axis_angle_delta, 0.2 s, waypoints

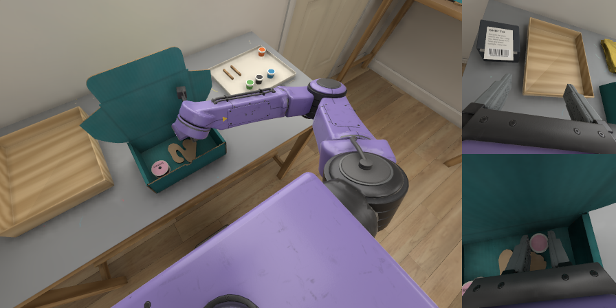R 493 -119 38, 56 0 -83, -1 -100 0, 33. L 443 419 177, 71 -20 -68, -12 -98 16, 94. Base. Camera 104 -36 554, 40 -26 -88, -55 -84 0

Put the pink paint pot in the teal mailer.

right position: 0.0 0.0 -0.4; rotation: 0.65 -0.75 0.05 0.1; gripper: 3.1
left position: 0.0 0.0 0.0
